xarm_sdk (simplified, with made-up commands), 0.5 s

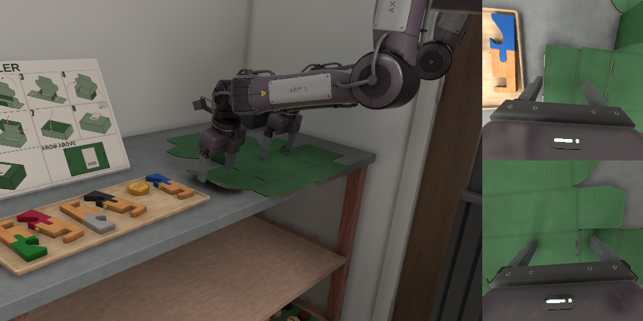R 504 -96 16, 17 0 -98, -2 -100 0, 110. L 458 217 37, 26 -10 -96, -3 -99 10, 80. Base. Camera -249 976 422, 60 -73 -32, -75 -66 8
right.set_servo_cartesian([503.6, -95.9, 16.2, -180.0, -10.0, -1.1])
right.set_gripper_position(849)
left.set_servo_cartesian([457.9, 217.3, 37.2, 174.2, -15.2, -0.2])
left.set_gripper_position(619)
base.move(0.0, 0.0, 0.0)

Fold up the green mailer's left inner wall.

right.set_servo_cartesian([502.4, -96.2, 6.5, -180.0, -10.1, -1.6])
right.set_gripper_position(850)
left.set_servo_cartesian([459.1, 220.6, 22.8, 174.0, -15.2, 0.0])
base.move(0.0, 0.1, 0.0)
